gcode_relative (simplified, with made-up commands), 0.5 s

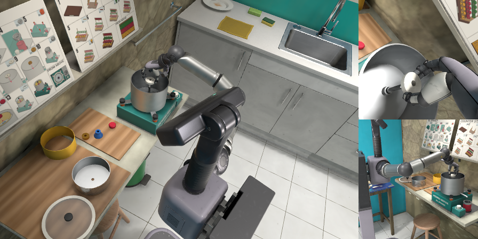R 523 -361 229, 0 0 -100, 98 19 0, 37, tips 12 14 104, 20 64 105, 6 64 106, -8 36 48. Base. Camera -54 388 1020, 31 -60 -74, -79 -60 16

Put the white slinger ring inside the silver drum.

G91 G1 X0.1 Y0.0 Z-46.0 A0.0 B0.0 C0.0 S22.4
